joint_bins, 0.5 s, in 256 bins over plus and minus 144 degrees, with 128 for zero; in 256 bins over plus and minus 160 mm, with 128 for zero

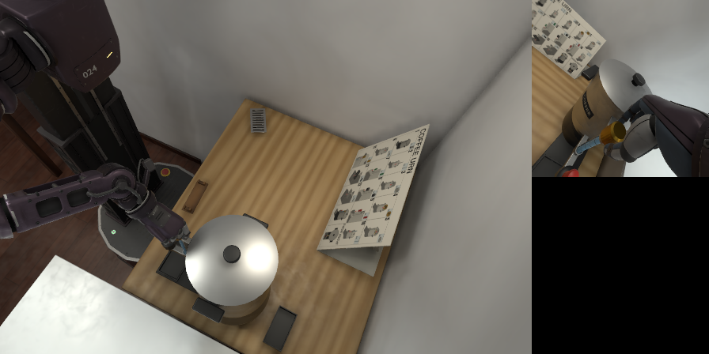R joints 94 61 -117 127 38 -59 83, 458 -193 332, 0 0 -100, 100 4 0, 22, tips 14 16 105, 12 62 106, 5 38 53, -9 35 47, -19 35 43. Torso joints 856. Base. Camera 748 -350 1152, -21 42 -88, 85 53 5

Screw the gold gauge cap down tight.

141 127 111 117 167 156 65 69 128 128 128 128 128 128 128 127 132 128 128 134 129 126 131 128 128 128 128
